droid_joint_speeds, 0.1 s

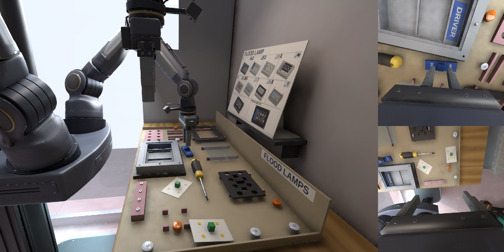R joints 11 -3 15 105 -20 79 8, 351 -275 316, 0 0 -100, 0 -100 0, 110. L joints -22 51 -8 95 -19 43 40, 482 71 60, 0 0 -100, -13 99 0, 30. Torso joints 529. Base. Camera 369 -672 365, 15 94 -30, 99 -15 2

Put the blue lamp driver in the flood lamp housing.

[0.00, 0.00, 0.00, 0.00, 0.00, 0.00, 0.00, 0.00, 0.00, 0.02, 0.00, -0.01, 0.00, 0.00, 0.00, 0.72, -0.001, 0.000, 0.000, 0.00]
